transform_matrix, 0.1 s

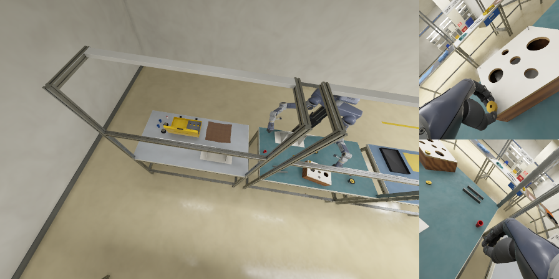R 590 -401 1062, 0 0 -100, 77 64 0, 0, tips 15 43 124, 24 50 125, 6 51 125, -10 41 60, -21 41 55. L 438 470 936, 0 1 -100, -95 -33 0, 17, tips 15 -31 124, 23 -64 126, 6 -61 125, -10 -43 56, -22 -42 51. Base. Camera 1860 -452 2566, -39 -26 -88, -65 76 6
right matrix: -0.636 0.771 -0.001 0.590 0.771 0.636 -0.002 -0.401 -0.001 -0.002 -1.000 1.062; gripper: 0.000; thumb: 0.015 0.043 0.124; index: 0.024 0.050 0.125; middle: 0.006 0.051 0.125; ring: -0.010 0.041 0.060; little: -0.021 0.041 0.055
left matrix: 0.325 -0.946 -0.002 0.438 -0.946 -0.325 0.006 0.470 -0.007 0.000 -1.000 0.936; gripper: 0.017; thumb: 0.015 -0.031 0.124; index: 0.023 -0.064 0.126; middle: 0.006 -0.061 0.125; ring: -0.010 -0.043 0.056; little: -0.022 -0.042 0.051
base: 0.000 0.000 0.000

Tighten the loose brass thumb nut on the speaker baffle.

right matrix: -0.636 0.771 0.000 0.590 0.771 0.636 -0.002 -0.401 -0.001 -0.001 -1.000 1.062; thumb: 0.016 0.046 0.123; index: 0.024 0.049 0.124; middle: 0.006 0.050 0.124
left matrix: -0.137 -0.991 -0.005 0.438 -0.991 0.137 0.000 0.469 0.000 0.005 -1.000 0.936; gripper: 0.003; thumb: 0.016 -0.048 0.119; index: 0.022 -0.052 0.122; middle: 0.005 -0.055 0.123; little: -0.021 -0.041 0.051
